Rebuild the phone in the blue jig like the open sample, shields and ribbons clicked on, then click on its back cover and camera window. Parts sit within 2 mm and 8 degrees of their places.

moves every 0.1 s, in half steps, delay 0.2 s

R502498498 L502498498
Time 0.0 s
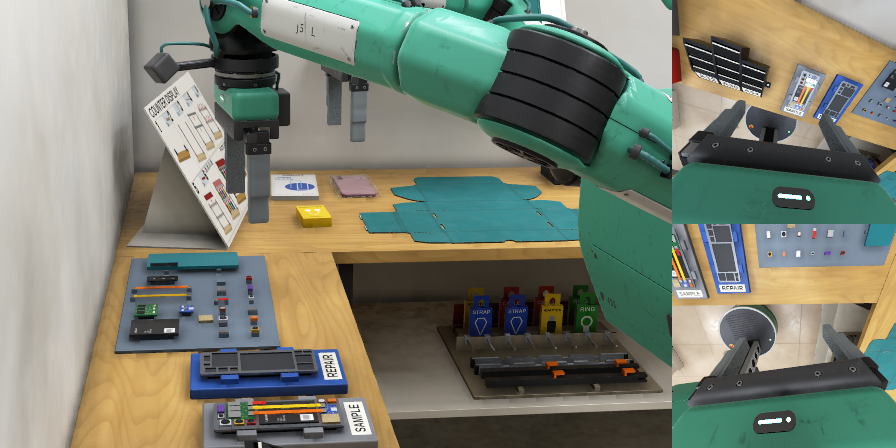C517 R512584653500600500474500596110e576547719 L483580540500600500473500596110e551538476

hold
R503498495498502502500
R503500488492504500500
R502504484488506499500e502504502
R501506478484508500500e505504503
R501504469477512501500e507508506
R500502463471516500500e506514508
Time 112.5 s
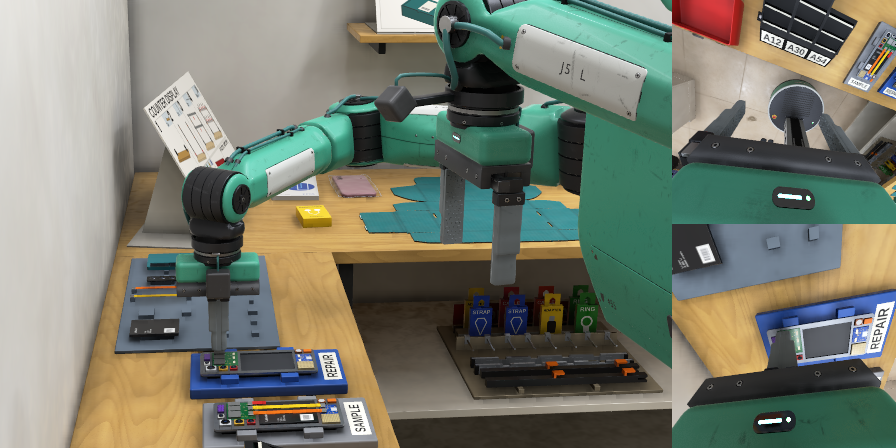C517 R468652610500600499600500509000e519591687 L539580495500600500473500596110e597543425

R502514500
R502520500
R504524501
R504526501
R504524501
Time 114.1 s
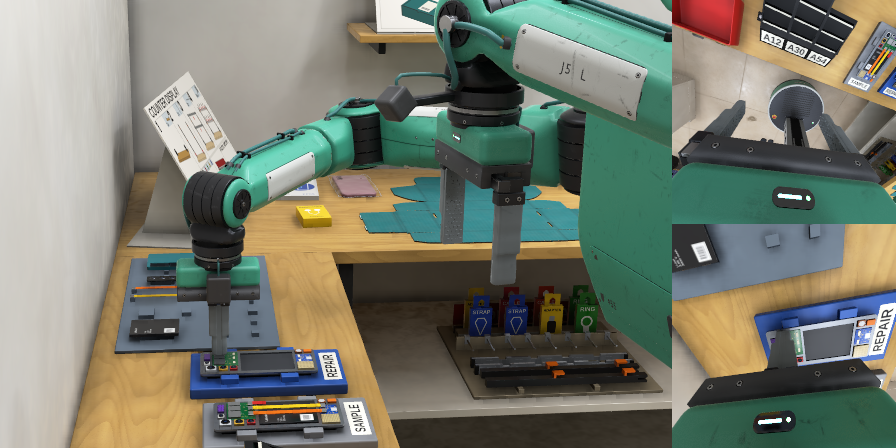C517 R468653610500600499600500509000e520592687 L539580495500600500473500596110e598543425

R488472516500490500500
R485484519500480500500
R483492519500470500500
R486496517500464500540
R486498517502464500540
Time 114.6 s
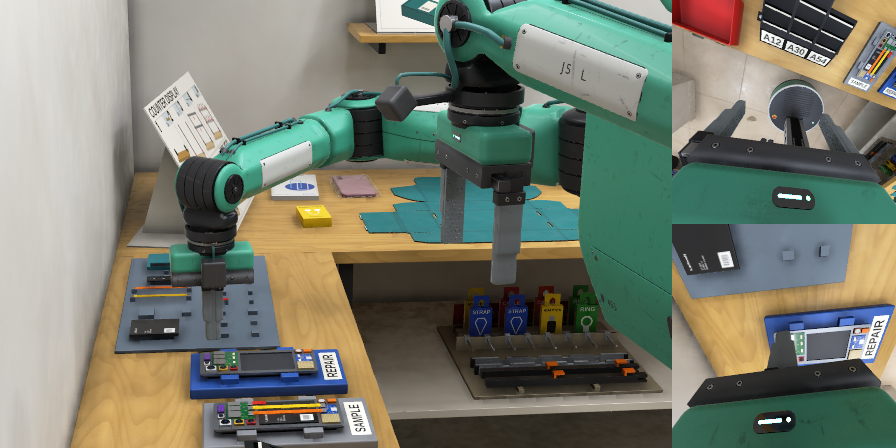C517 R465649614500600499597500524000e520589688 L539580495500600500473500596110e598543425

R485498521502464500540
R483498523500462500540
R480498526500464500526
R480498526500464500500
R480498524500464502500
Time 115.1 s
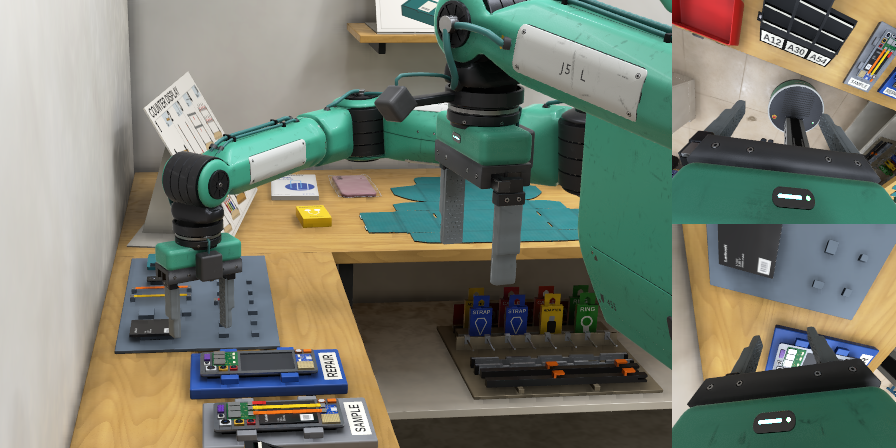C517 R460649620500600500583500555072e521589689 L539580495500600500473500596110e598544425

R480498524500462502500e500496500
R480498526500462500500e500494500
R480498524500464500500e498498498
R480498524500464500500e498500498
R478496524502462500500
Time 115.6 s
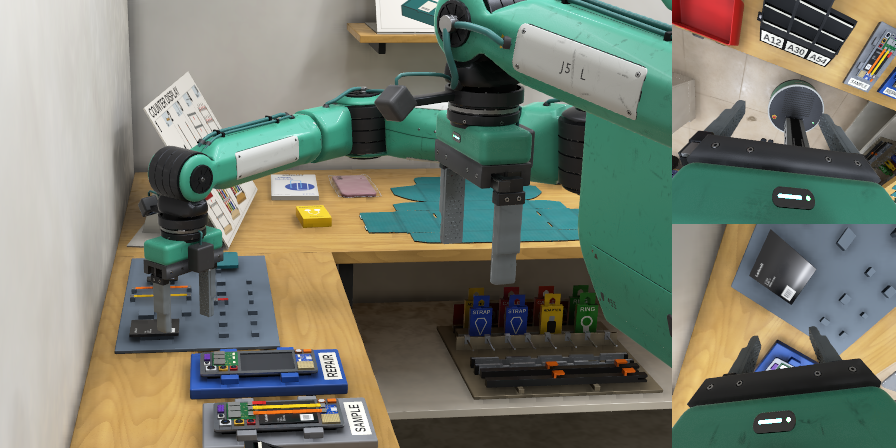C517 R454649627500600500559500580072e522589690 L539580495500600500473500596110e598543424

R480498524502462500500
R480498524500464500500
R480498524500464500500
R482498525500464500500
R483498523500464500500
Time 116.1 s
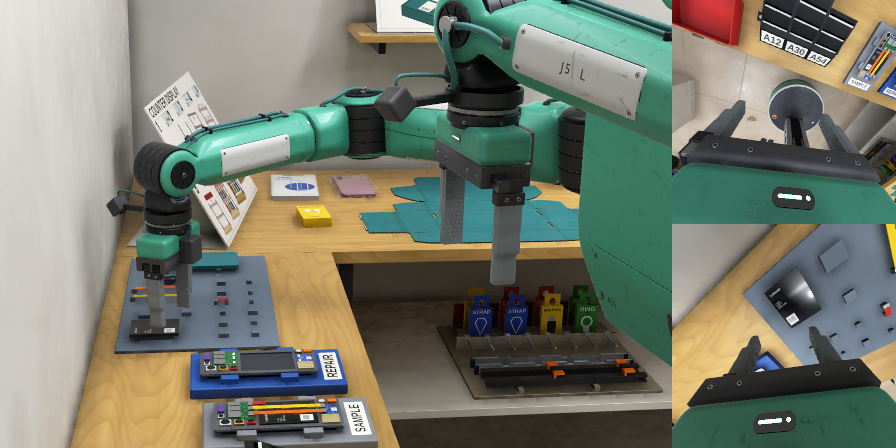C517 R448649633500600500528500596072e521589690 L539580495500600500473500596110e597543424

R485500519500462502500
R489500514500464502500
R488504516502470500500
R486508517502478500500
R489524514500488500500e492506490
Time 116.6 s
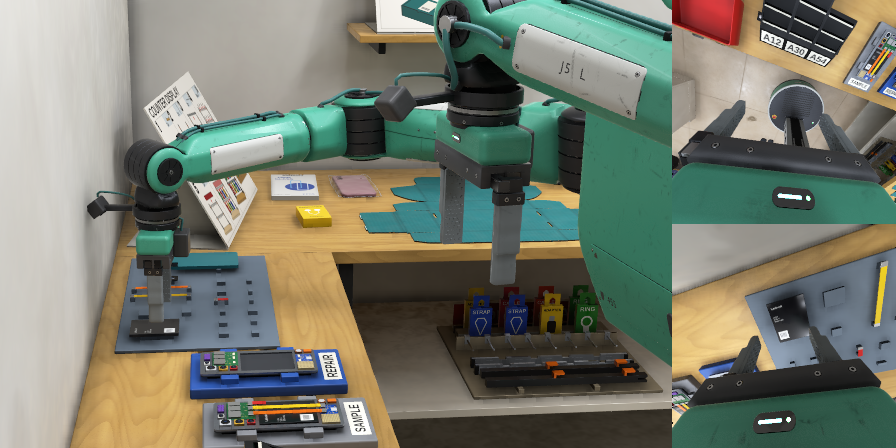C517 R443649639500600500496500600072e521589690 L539580495500600500473500596110e598543424

R492536510e492508490
R497530505
R502516500
R504506499
hold
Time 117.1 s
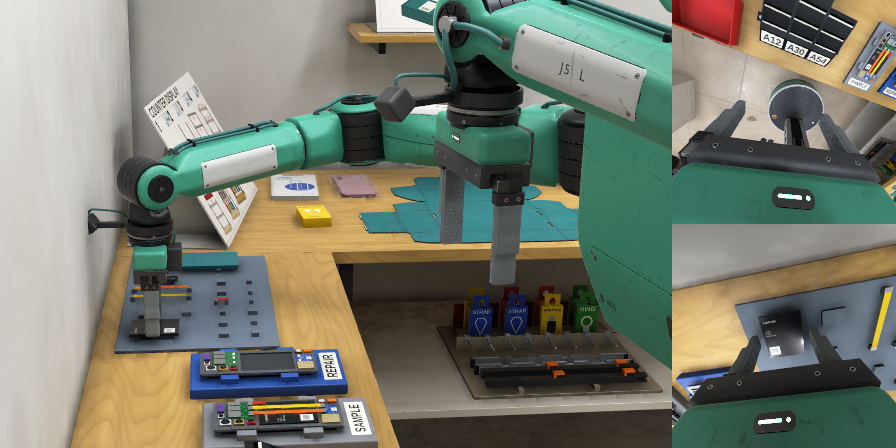C517 R441657641500600500490500600072e520591689 L539580495500600500473500596110e598543425

hold
hold
hold
R502498500500500500482
hold
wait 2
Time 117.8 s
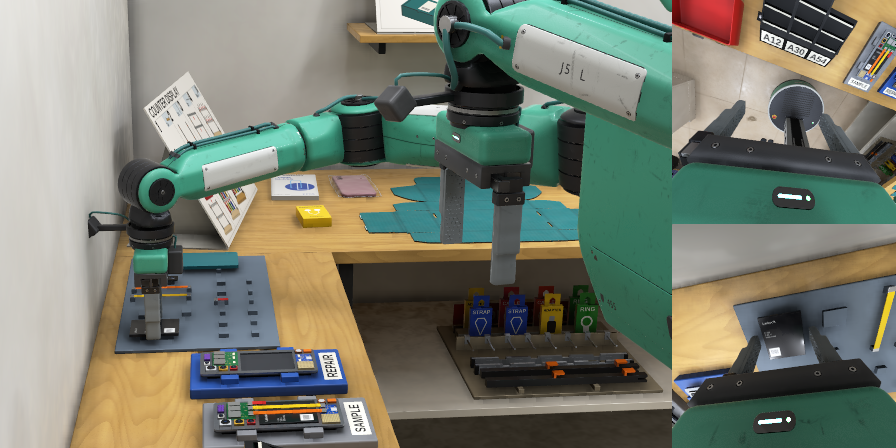C517 R441657641500600500490500600057e521591689 L539580495500600500473500596110e598543425

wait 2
R502482498
R505464497
R520452484
R540452468
R562466451
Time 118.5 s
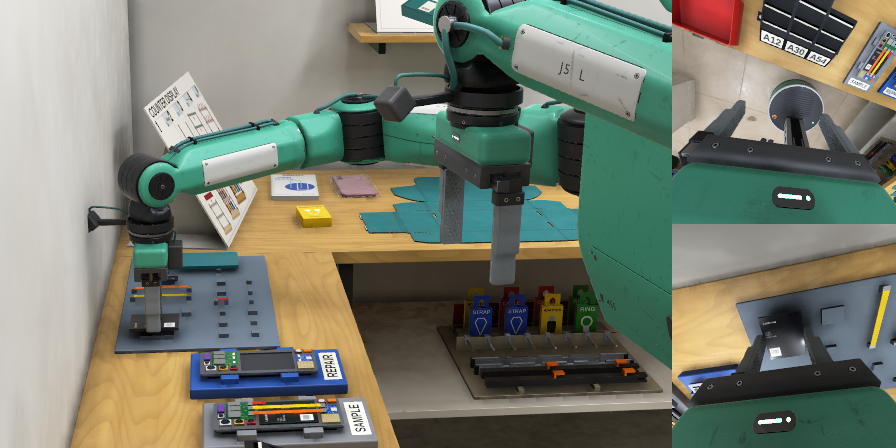C517 R442652641500600500490500600057e521589690 L539580495500600500473500596110e598543425

R578484438
R585498433500500500500e506498508
R583500433e500496500
R585500431e495496495
R585500433e494502492
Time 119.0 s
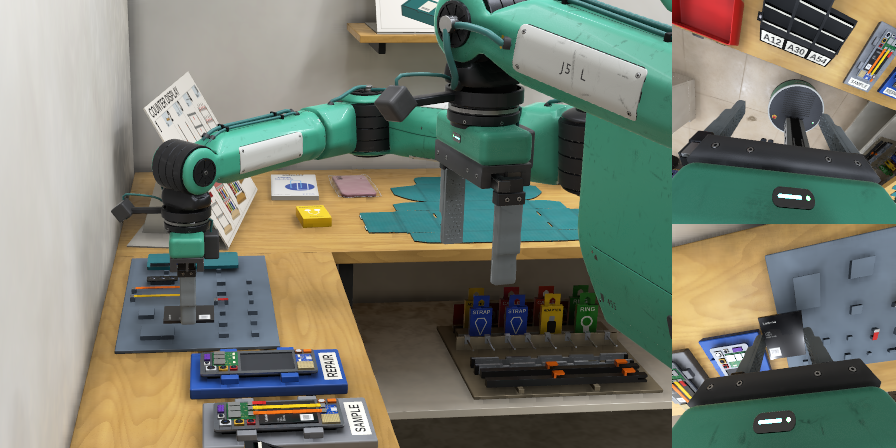C517 R460647625499600501490499600057e524588693 L539580495500600500473500596110e597543424

R583498433
R576498437
R562512451
R542522467
R522524484
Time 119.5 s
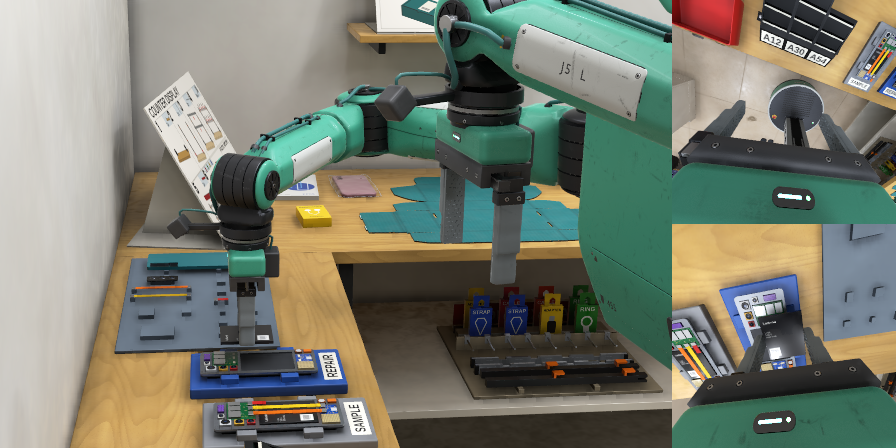C517 R481648608499600501490499600057e522589691 L539580495500600500473500596110e597544425

R507518495
R502510500
hold
hold
hold
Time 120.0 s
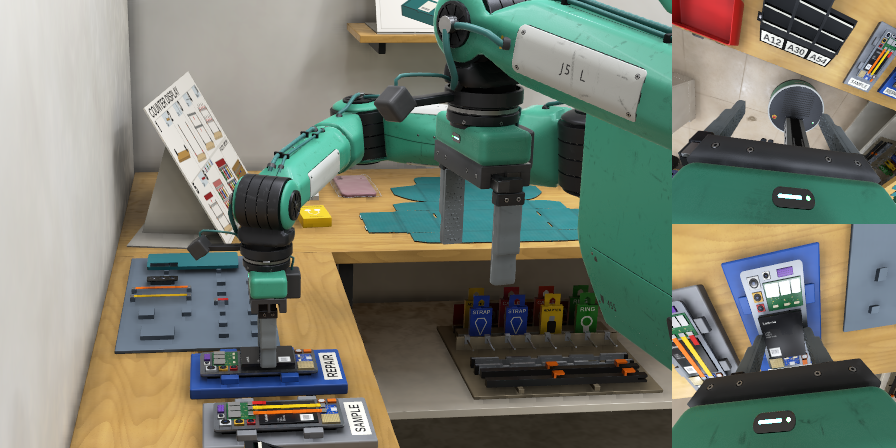C517 R485653605500600500490500600057e521591690 L539580495500600500473500596110e597544425

hold
R502500500
R502504500
R502506500
R500506500
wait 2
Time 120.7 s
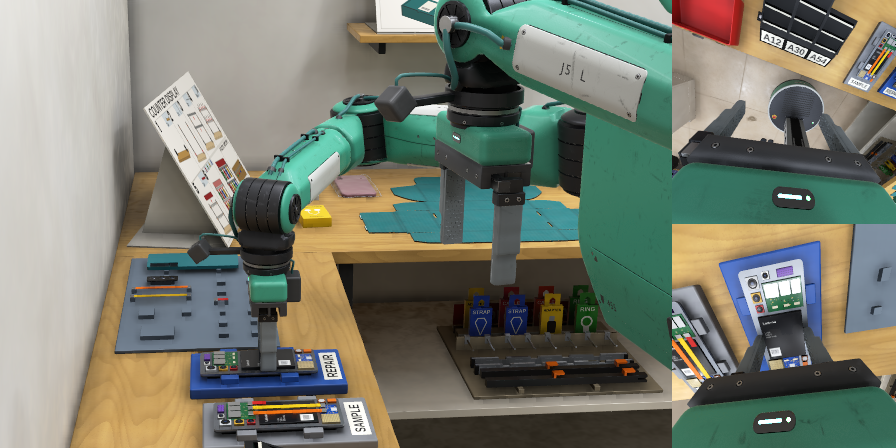C517 R485654605500600500490500600057e521591690 L539580495500600500473500596110e598544425

hold
R502500500500500500510
R502500500500500500505
hold
hold
R502490500
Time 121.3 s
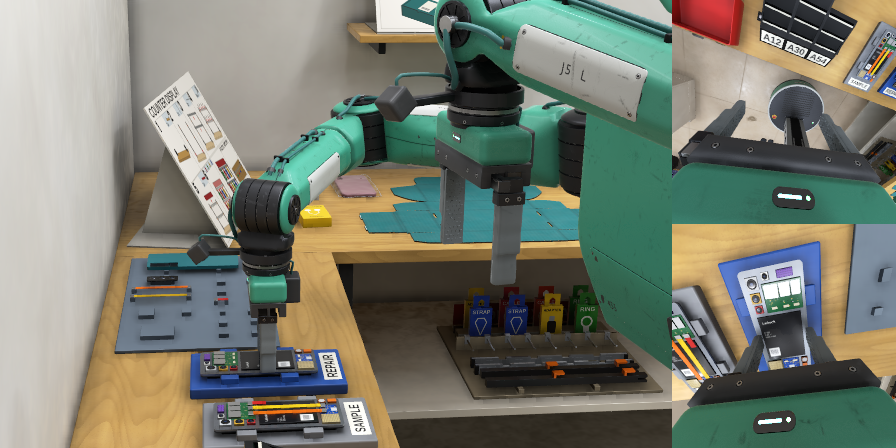C517 R485654605500600500490500600062e521591690 L539580495500600500473500596110e597544425

R499476504
R484468525
R465476556
R449486581e527490533
R442494594e529490533
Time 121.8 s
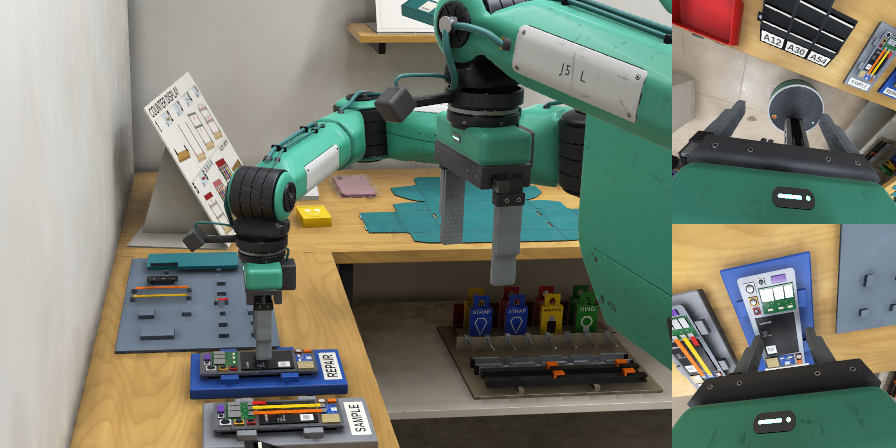C517 R481649611500600500490500600062e524590693 L539580495500600500473500596110e597544425

R440498595502500500460e523492526
R440500595e520496521
R440496593
R440496593
R440498593
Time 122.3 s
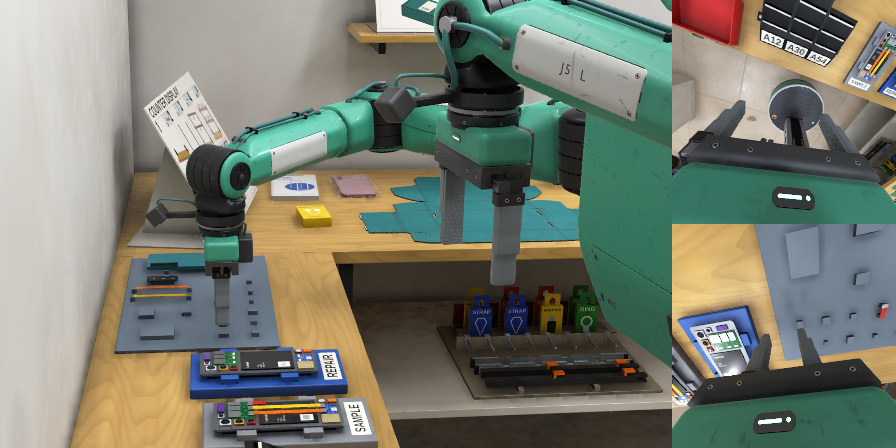C517 R464649636500600500490500600022e531588701 L539580495500600500473500596110e597543424

R440498595
R440498593
R440496593e492498492
R443498588e487498487
R448504576e482500482
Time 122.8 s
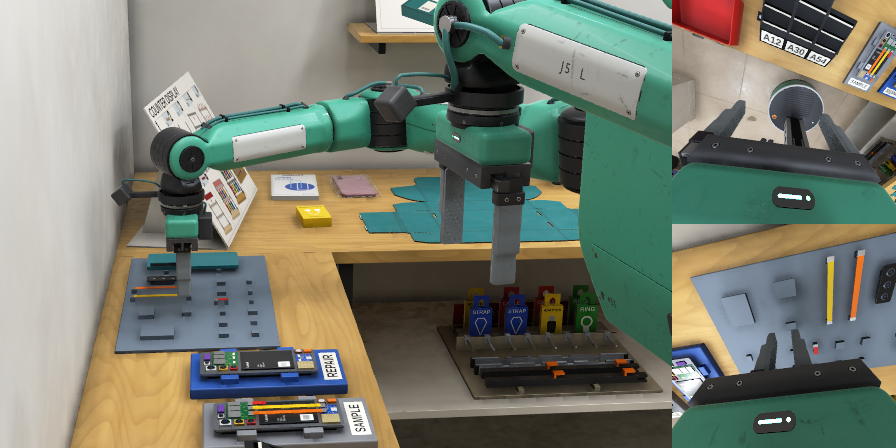C517 R448649663500600500490500600022e532588702 L539580495500600500473500596110e597543424

R463518555
R479536530
R493538511
R500528502
R502512498
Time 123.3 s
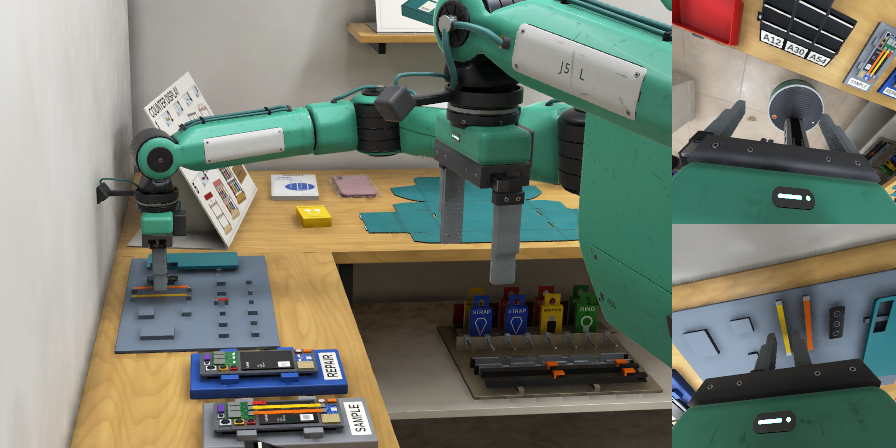C517 R439656676500600500490500600022e529590699 L539580495500600500473500596110e597543425

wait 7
R502496498
hold
hold
R502496498500500500485
hold
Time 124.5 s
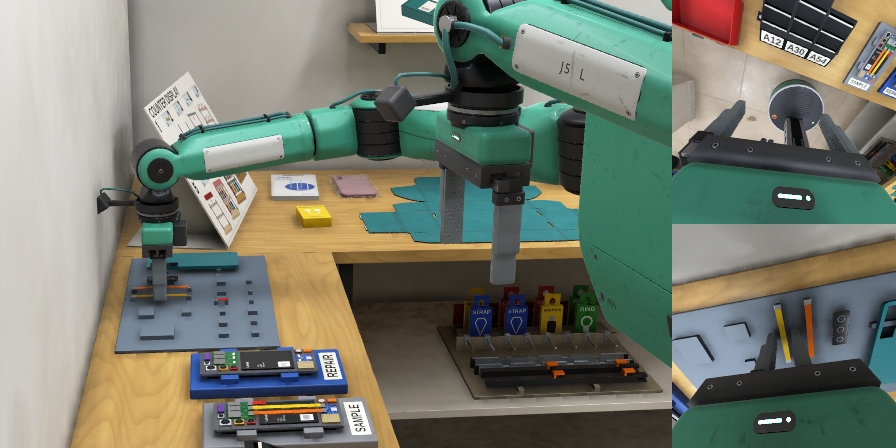C517 R439657676500600501490499600022e529591698 L539580495500600500473500596110e597543425

hold
hold
hold
R502498498500500500497
hold
hold
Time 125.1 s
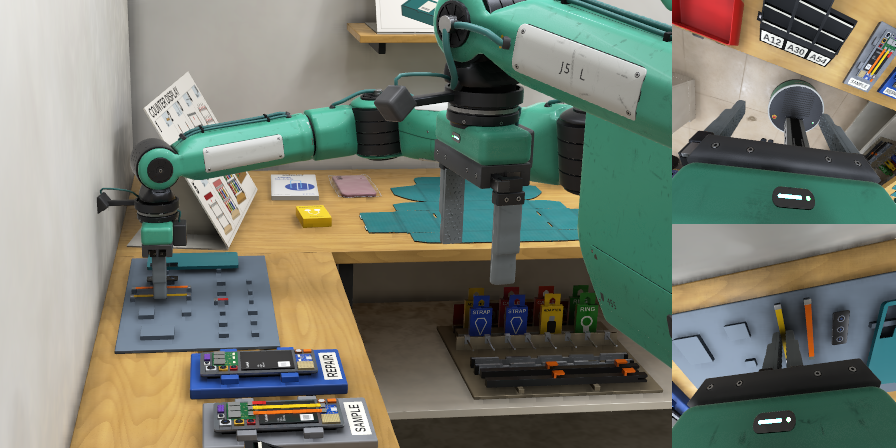C517 R439657676500600501490499600007e529591698 L539580495500600500473500596110e597543425

R502480498
R503464497
R515450481
R530448460
R547464435e513486513
R558486417e512492511
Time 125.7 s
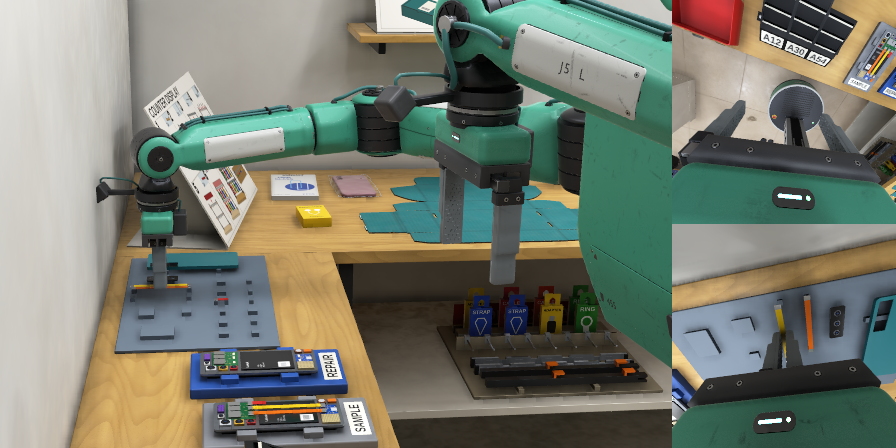C517 R441650673500600501490499600007e530588700 L539580495500600500473500596110e597543425

R563496412e505498505
R563498410e503502503
R564500408e497500497
R564498408
R563498410
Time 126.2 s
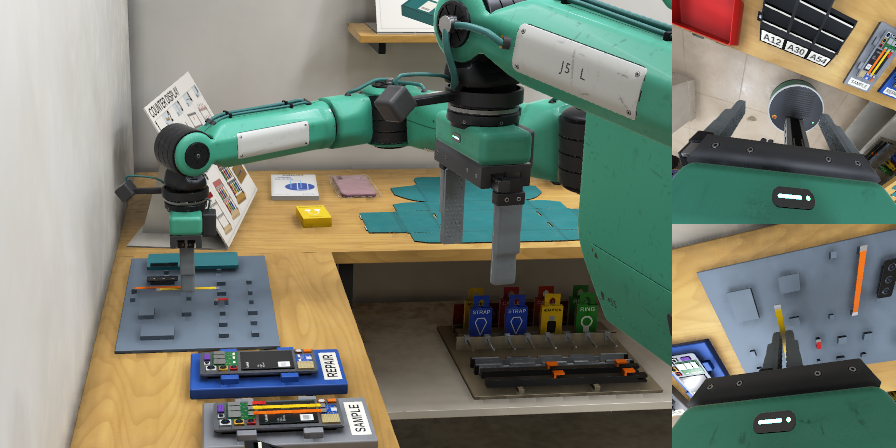C517 R456647651500600501490499600007e533587702 L539580495500600500473500596110e597543425

R563498410
R563498410
R561498409
R561500409e470498469
R558500417
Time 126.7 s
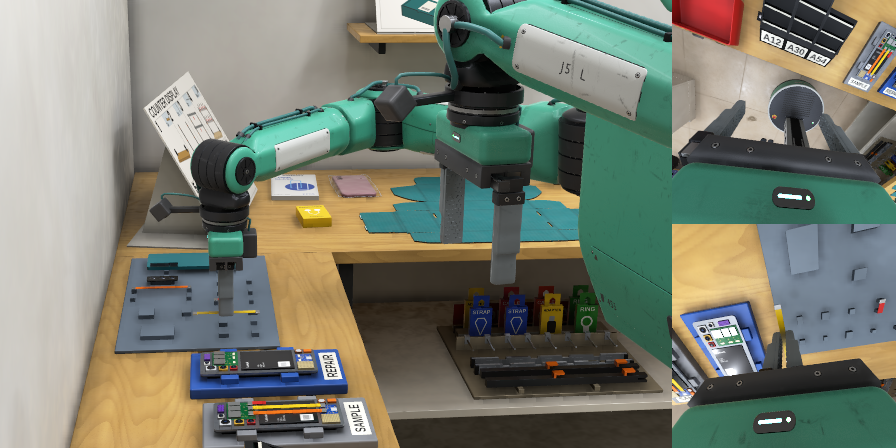C517 R472647626500600501490499600007e528588698 L539580495500600500473500596110e597543425

R548508433
R535520453
R520522476
R508518492500500502500
R502510500
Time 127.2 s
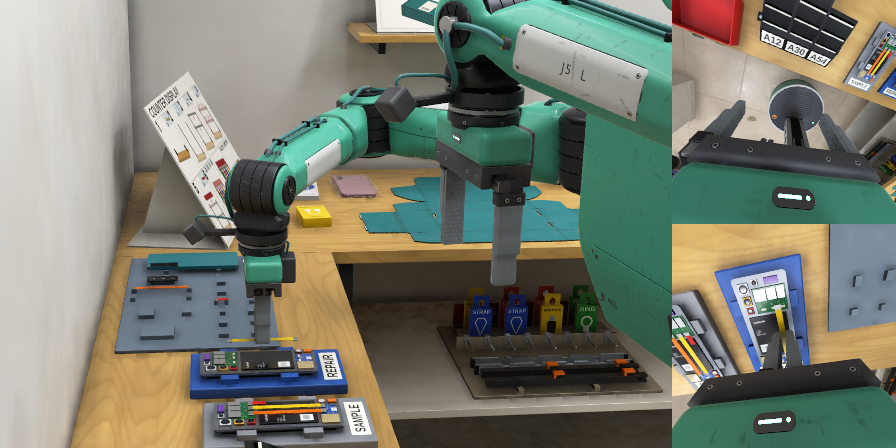C517 R484650608500600501490499600007e522590692 L539580495500600500473500596110e597543425

hold
hold
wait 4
R500498502
hold
hold
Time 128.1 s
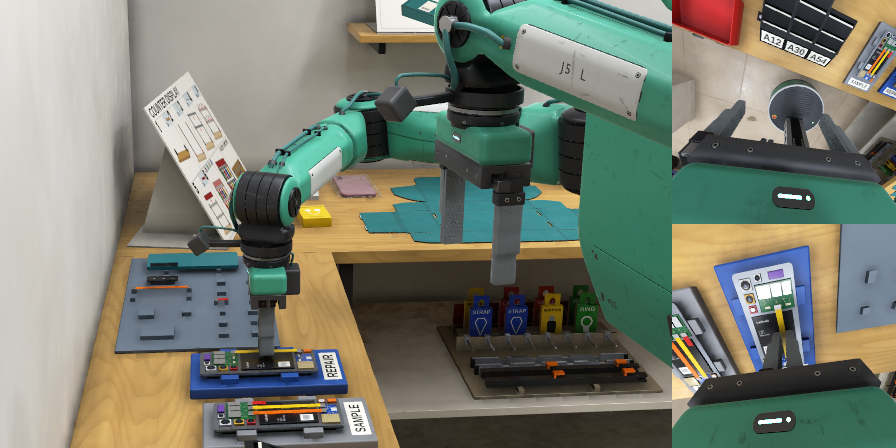C517 R484652608499600501490499600007e523590692 L539580495500600500473500596110e597543425

hold
R504504501
R504510501498500500500
hold
hold
hold
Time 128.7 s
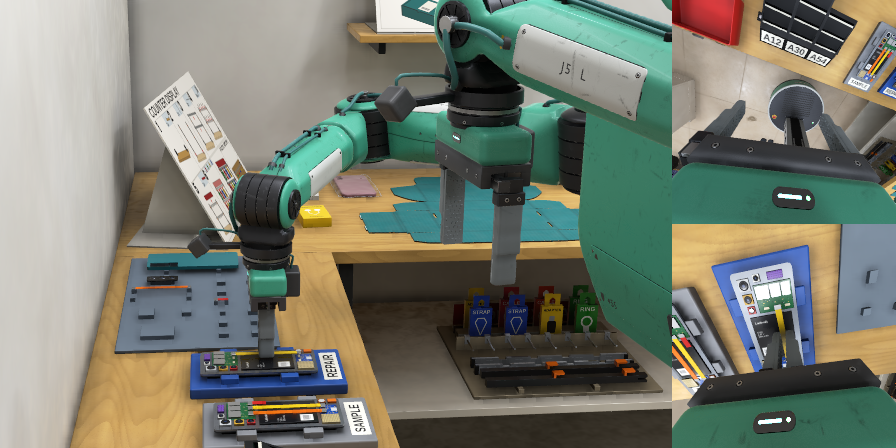C517 R484654608499600500490500600007e523591692 L539580495500600500473500596110e597543425

R502498498500500500507
hold
hold
hold
R502492500
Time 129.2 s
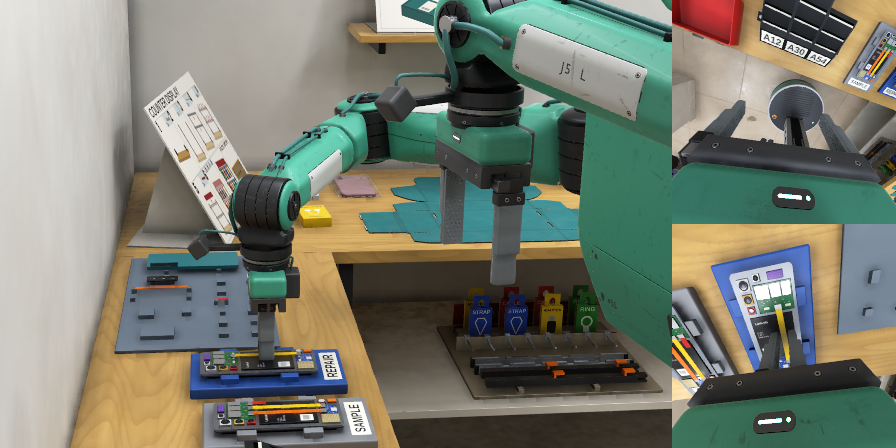C517 R484654608500600500490500600014e523591692 L539580495500600500473500596110e597543425

R502480500
R494476501500508500500
R480486500500524500500
R476496497500544500540
R488498497500568500540e494498492
R498498500500582502540e495496493
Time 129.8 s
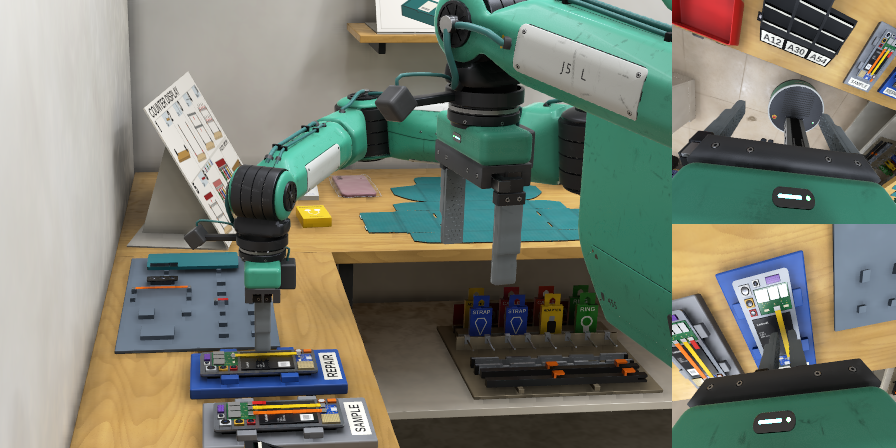C517 R481650608500600500503500600014e522590691 L539580495500600500473500596110e597543425

R502498500500584502500
R502498500500584500500
R502498500500586500500
R502498500500586500500
R504500501500586500500e498502498
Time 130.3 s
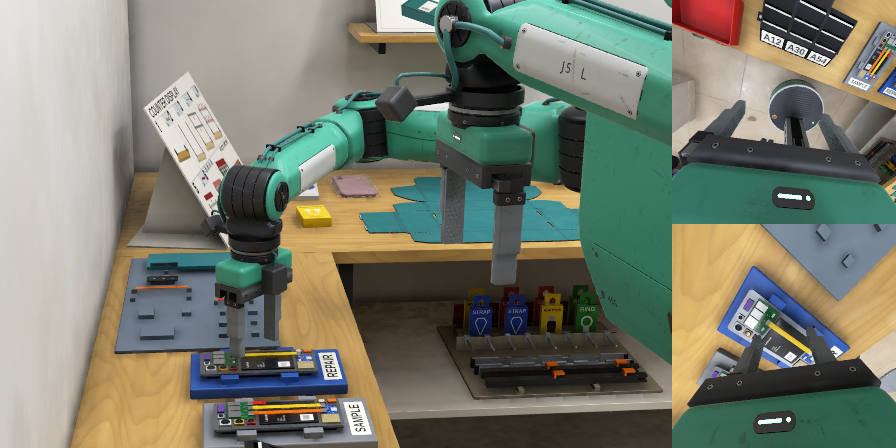C517 R480650608500600500571500571064e522591691 L539580495500600500473500596110e597543424

R500498500500568500500
R496498499500538500500
R492500498500518500500
R488502499500516498500
R486502499500516498500
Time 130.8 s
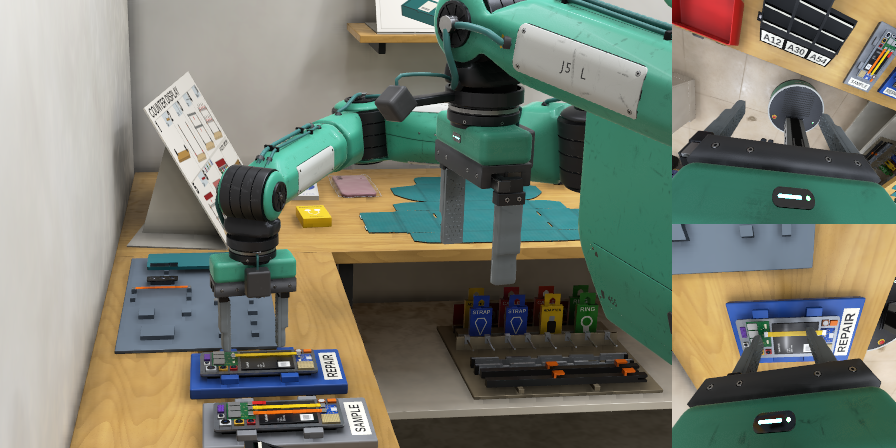C517 R480650608500600500598500520064e521591690 L539580495500600500473500596110e597543424

R488500499498512498500
R494500501500508500500
R500506500500504500500
R502510500
R502510500
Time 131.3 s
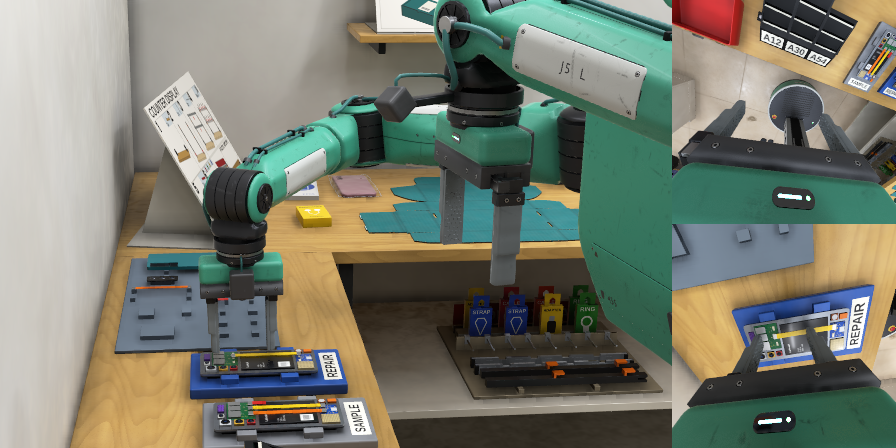C517 R476651607502600500600498509064e520592689 L539580495500600500473500596110e597543424

R502512500
R502516500
R502522500
R502532500
R502536500e497510495
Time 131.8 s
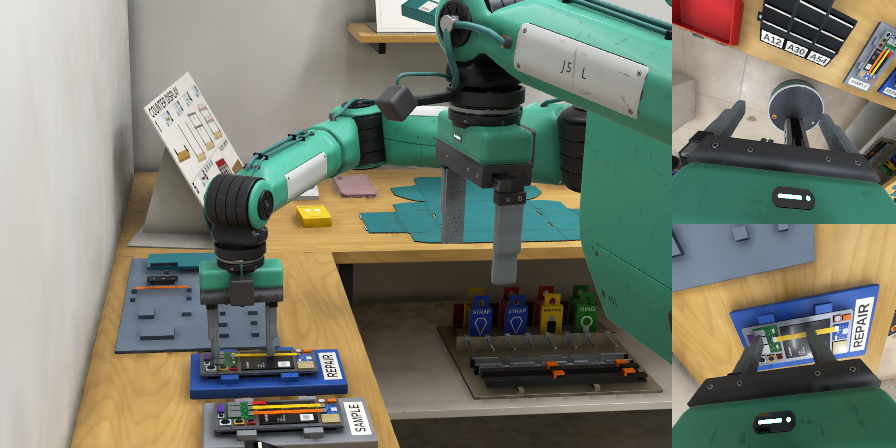C517 R476653607501600500600499509064e521593689 L540580495500600500473500596110e597543424

Re497508495
R502530500
R502520500
R502510500
R502500500
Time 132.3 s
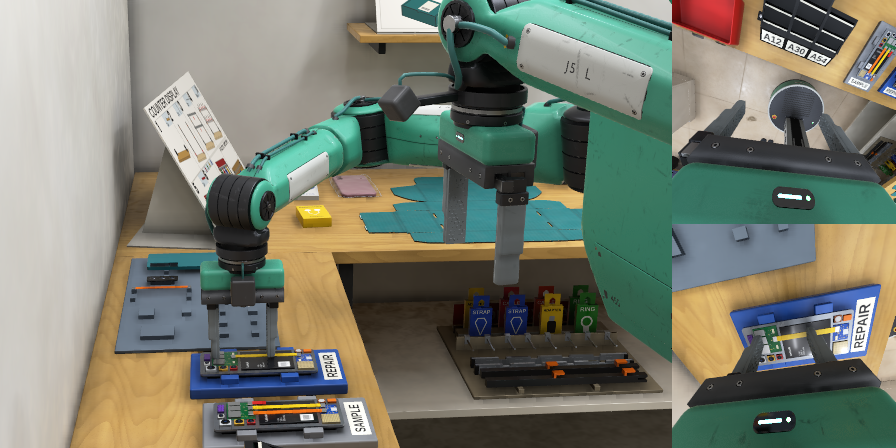C517 R476653607500600500600500509064e520592688 L540580495500600500473500596110e597543425

R502490500
R504478501
R504476499
R504486499
hold
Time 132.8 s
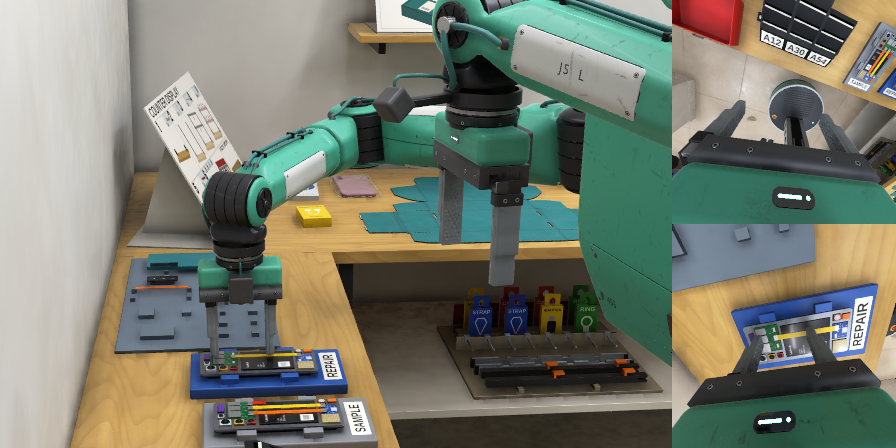C517 R476651607502600500600498509064e520591689 L539580495500600500473500596110e597543424

hold
hold
hold
R495494511
R490490524500498500500
R487490530500488500500
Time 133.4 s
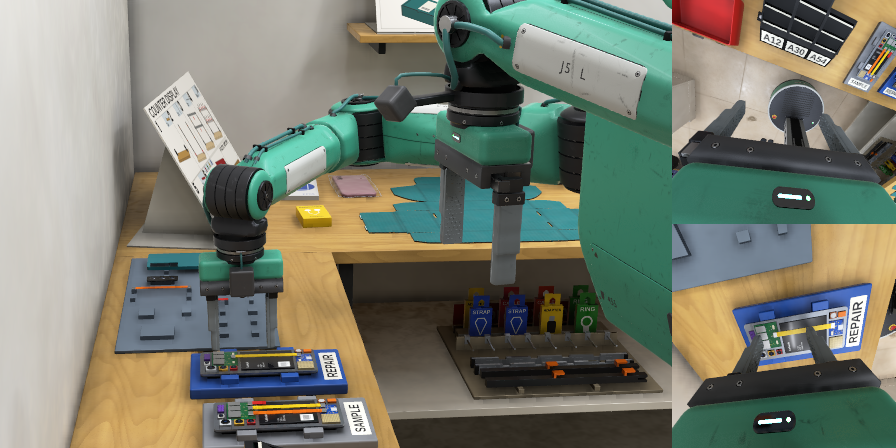C517 R476650608502600500600498509064e521591689 L539580495500600500473500596110e597543424

R485496531500476500500
R481498541500468500500
R476498552500464500460e518492522
R472498559500462502460e516490520
R469498563500462502460
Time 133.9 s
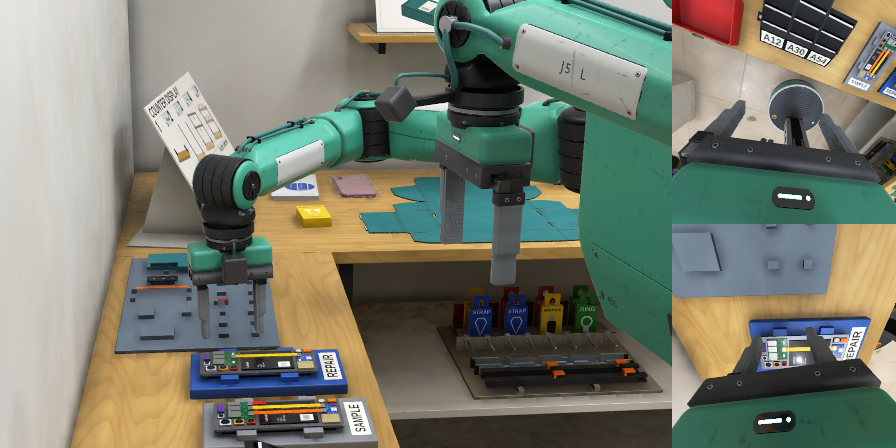C517 R471649619502600500595498531064e524590694 L539580495500600500473500596110e597543424

R469498563500464500479
R469498563500464500500
R470498561500464502500
R469498563500462502500
R469498563502462500500
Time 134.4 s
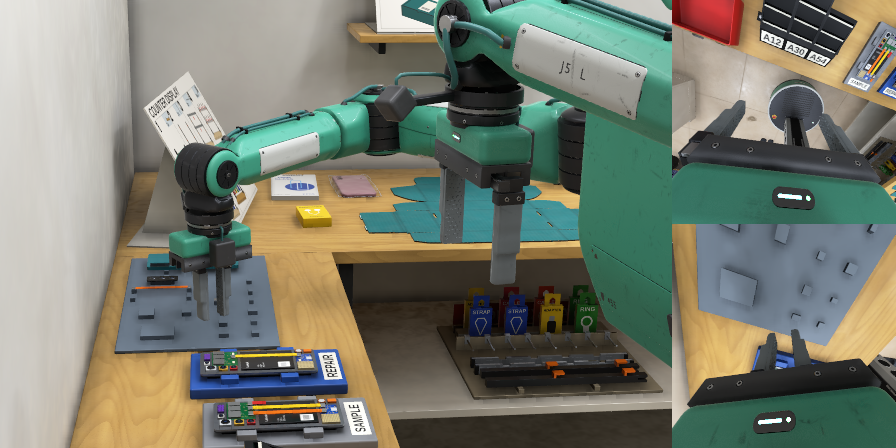C517 R462649636501600500578499562022e529589699 L539580495500600500473500596110e597543425

R469498563502462500500
R469498563500464500500
R471498563500464502500e503490505
R470496561500462502500e502490502
R470494561500462502500
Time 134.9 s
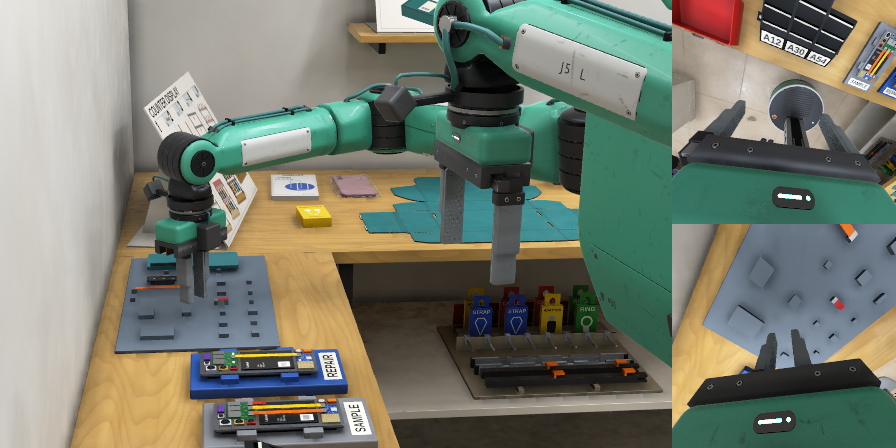C517 R454649653501600500552499585022e532588702 L539580495500600500473500596110e597543425

R469498563500464500500
R469498563502464500500
R469498563502462500500
R472498561500462502500
R473498555500462502500
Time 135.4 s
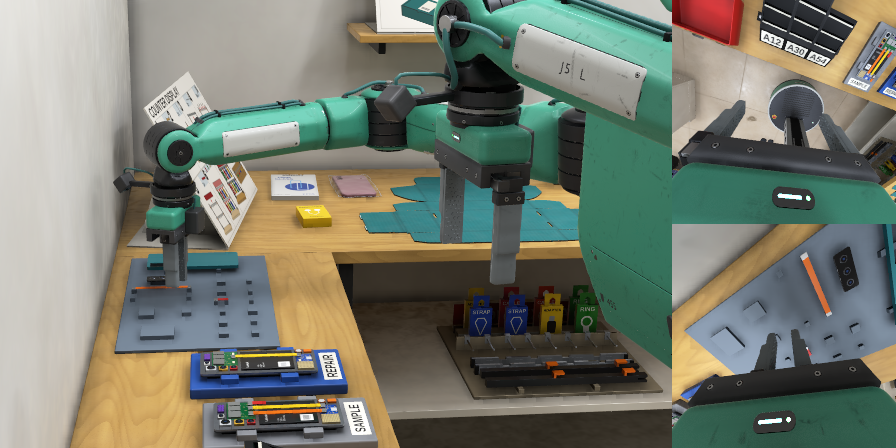C517 R445649671501600501520499598022e532588702 L539580495500600500473500596110e597543425

R477498546502464500500
R481504539502472500500
R484512533500482500500
R490526524500490502500
R495536511
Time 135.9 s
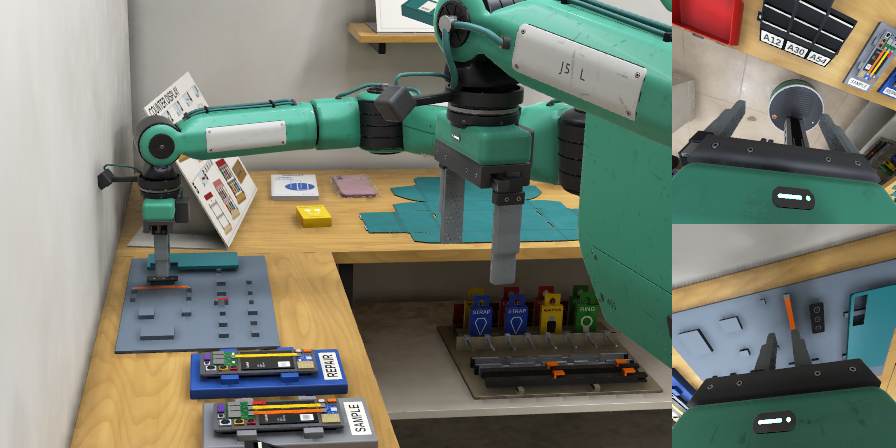C517 R439650684501600500492500600022e530589700 L539580495500600500473500596110e597543425

R499530504e494506492
R500518500
R502504498
hold
hold
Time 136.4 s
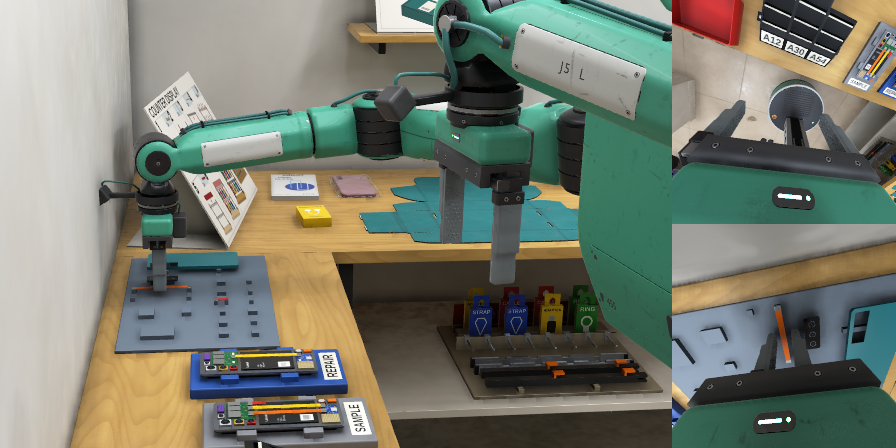C517 R438657685500600500490500599022e530591699 L539580495500600500473500596110e597543425

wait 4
R503496497
hold
hold
hold
R502496498500500500485
hold
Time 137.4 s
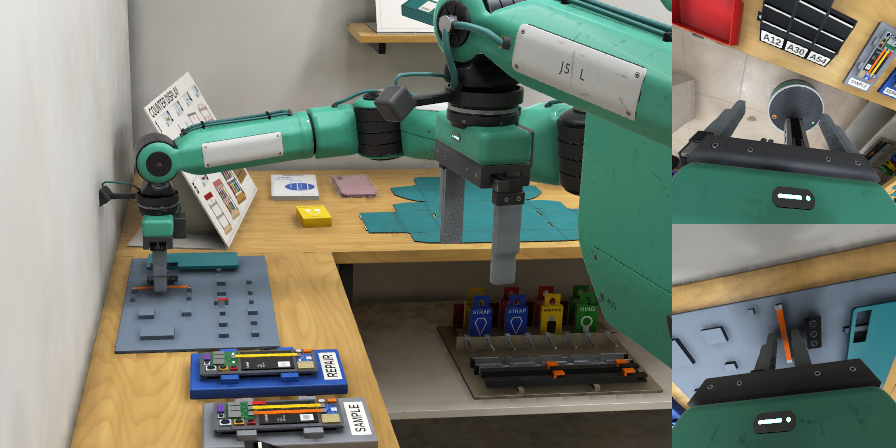C517 R438657685500600500490500600022e530591699 L539580495500600500473500596110e597543425

hold
hold
hold
R502500500
hold
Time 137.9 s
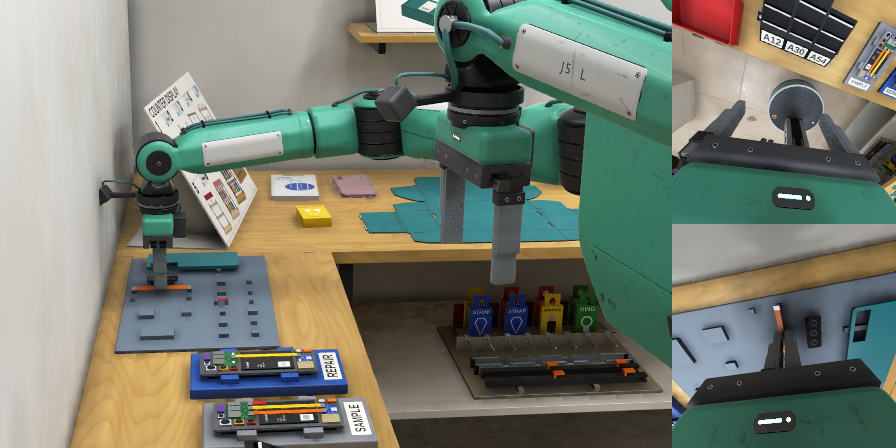C517 R438657685500600500490500600004e530591699 L539580495500600500473500596110e597543425

hold
hold
R502500498500500500518
hold
hold
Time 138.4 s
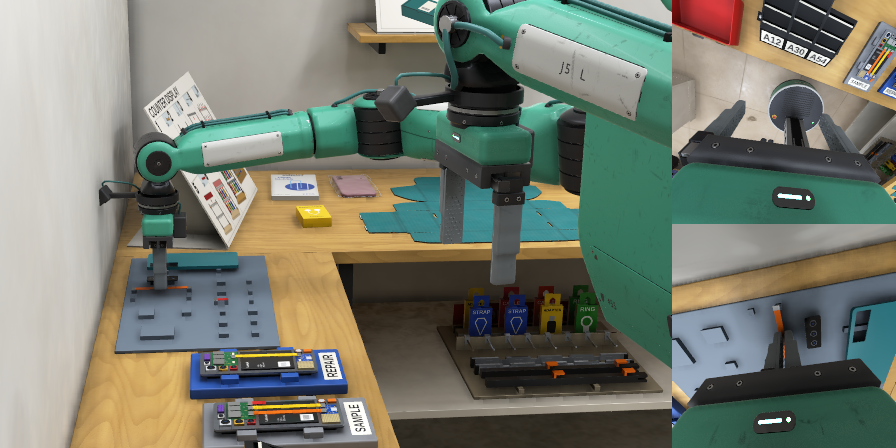C517 R438657685500600500490500600007e530591699 L539580495500600500473500596110e597543425

hold
hold
hold
hold
R503496495
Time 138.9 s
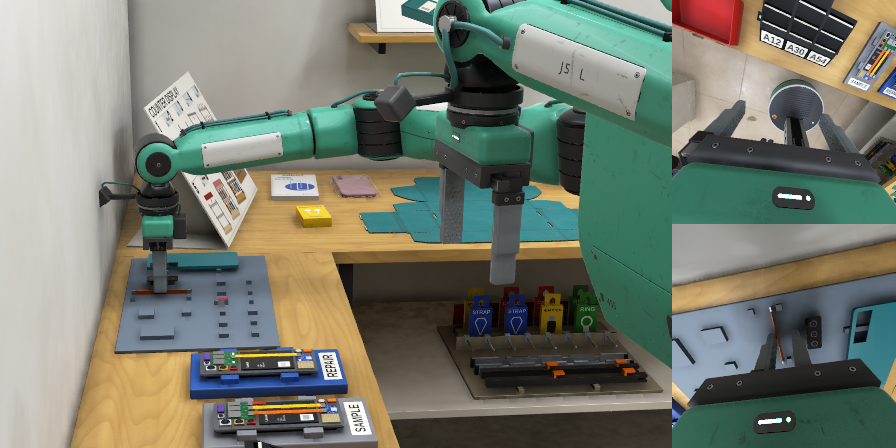C517 R438657685500600500490500600022e530591699 L539580495500600500473500596110e597543425

R503498488500502500500
R503500486
R503500486502502500500
hold
R503498497
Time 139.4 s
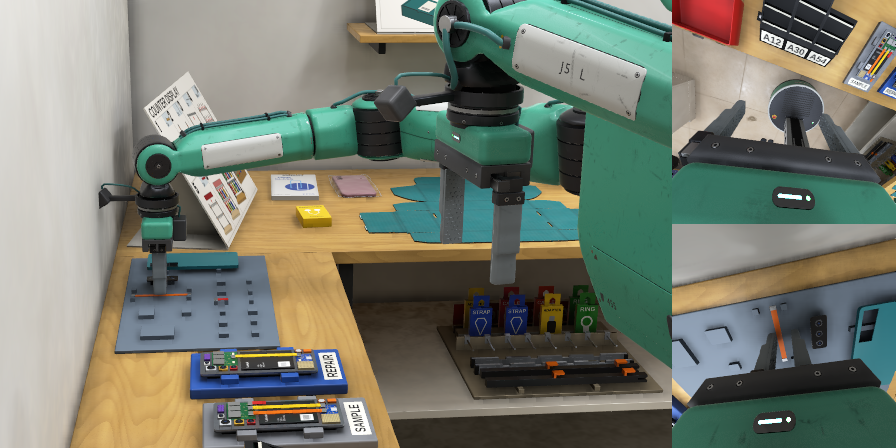C517 R438658683500600501492499600022e529591699 L539580495500600500473500596110e597543425

hold
R502498498500500500478
hold
R502496498
hold
hold
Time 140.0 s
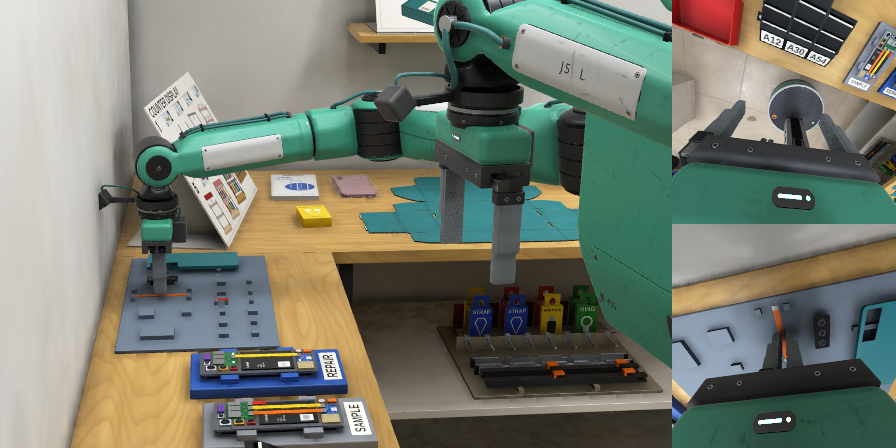C517 R438658682500600501492499600000e529591699 L539580495500600500473500596110e597543425

hold
R502498498500500500532
hold
hold
hold
hold
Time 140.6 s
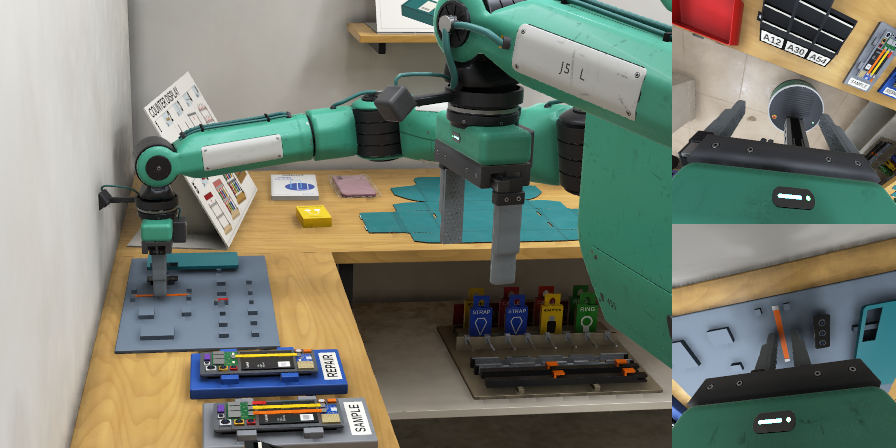C517 R438658682500600501492499600032e529591699 L539580495500600500473500596110e597543425

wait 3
R502474500
R502456500500498500500
R504464499500484500500
R505484497500468500540
R502494498500444500540
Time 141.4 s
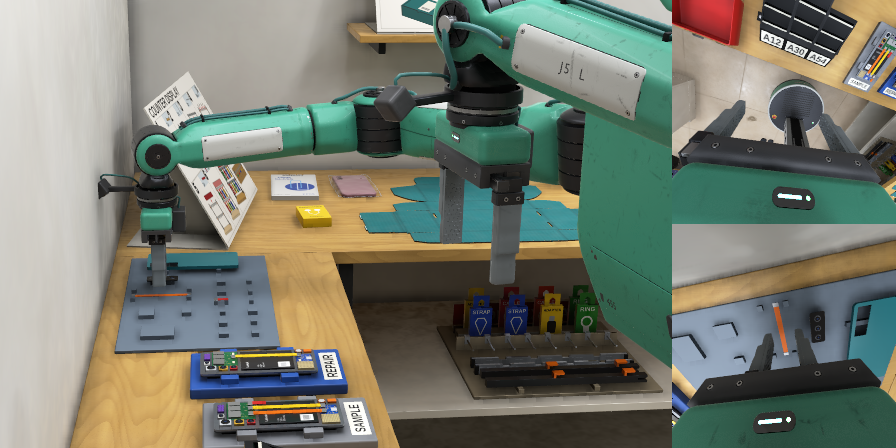C517 R438652682500600501487499599032e530590700 L539580495500600500473500596110e597543425

R500496500500422500540e493496494
R502498500500412498540
R502496498500412500526
R502498498500410500500
R502496498500410500500
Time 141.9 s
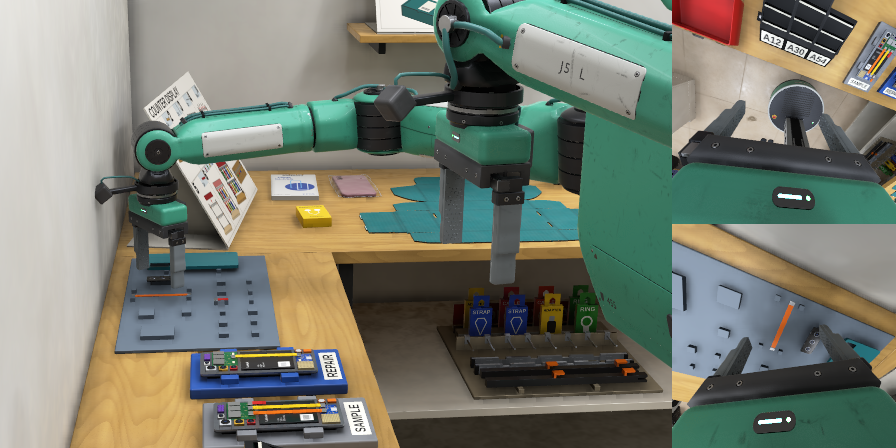C517 R438652682500600501427500568106e530589700 L539580495500600500473500596110e597543425

R502498498500412498500e492496492
R502498498500418498500
R502498498504448499500
R502498498512480501500
R502498498520494502500
